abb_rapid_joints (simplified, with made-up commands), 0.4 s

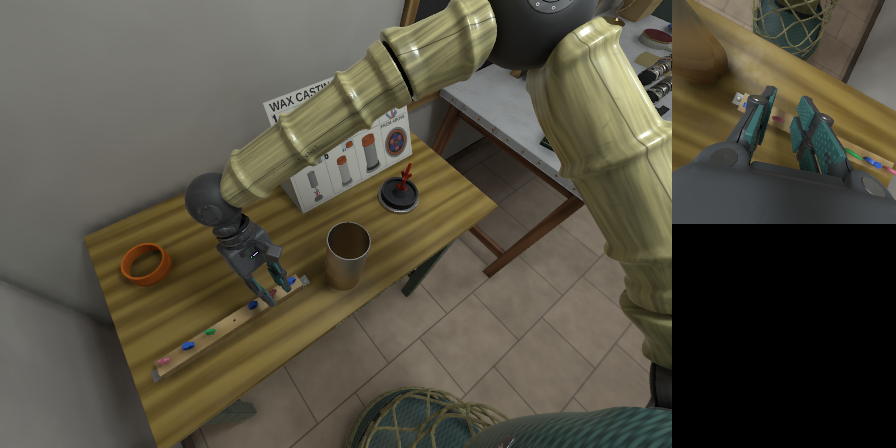R joints 120 11 49 95 145 72 52, 638 66 102, -43 -2 -90, -4 100 0, 30. Torso joints 588. Base. Camera 414 147 707, 35 -40 -85, -69 -72 6
MoveAbsJ [120.0,10.5,49.3,95.4,145.2,71.6,52.0], v10, fine, tool0;
g_MoveTo 30.2;
Set_torso [588.3];
Set_base [0.0,0.0,0.0];

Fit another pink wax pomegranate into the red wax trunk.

MoveAbsJ [119.6,10.5,49.1,95.5,144.9,70.8,52.4], v20, fine, tool0;
Set_base [0.1,0.0,0.0];
